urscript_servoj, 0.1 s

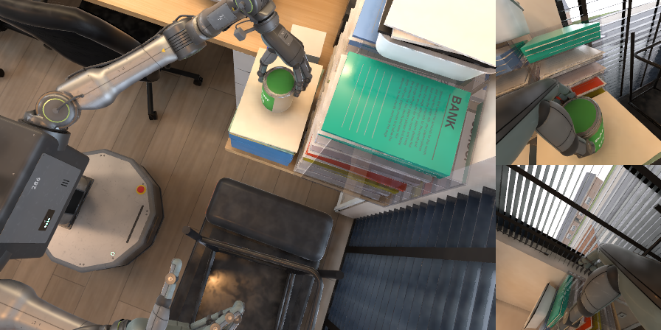R joints 79 19 105 37 -81 113, 703 -11 511, 27 96 9, 96 -26 -8, 114, tips 18 -13 147, 25 124 148, 5 125 149, -15 125 145, -33 123 122. L joints 64 67 73 -102 102 -167, 681 533 277, 3 -34 -94, -100 7 -6, 88, tips 19 -4 148, 24 -111 149, 4 -110 149, -15 -106 145, -33 -107 130. Torso joints 421. Camera 743 86 1163, -7 22 -97, 94 34 1
servoj([1.3775, 0.3307, 1.8280, 0.6500, -1.4072, 1.9702]) # right
rq_move(0) # right
set_thumb([0.018, -0.013, 0.147]) # right
set_index([0.025, 0.124, 0.148]) # right
set_middle([0.005, 0.125, 0.149]) # right
set_ring([-0.015, 0.125, 0.145]) # right
set_little([-0.033, 0.123, 0.122]) # right
servoj([1.1122, 1.1759, 1.2694, -1.7862, 1.7719, -2.9085]) # left
rq_move(58) # left
set_thumb([0.019, -0.004, 0.148]) # left
set_index([0.024, -0.111, 0.149]) # left
set_middle([0.004, -0.110, 0.149]) # left
set_ring([-0.015, -0.106, 0.145]) # left
set_little([-0.033, -0.107, 0.130]) # left
set_torso([0.421])

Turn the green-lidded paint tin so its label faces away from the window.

servoj([1.1098, 1.1765, 1.2714, -1.7839, 1.7703, -2.9070]) # left
rq_move(57) # left
set_thumb([0.019, -0.003, 0.148]) # left
set_index([0.024, -0.112, 0.149]) # left
set_middle([0.004, -0.111, 0.149]) # left
set_little([-0.033, -0.108, 0.130]) # left
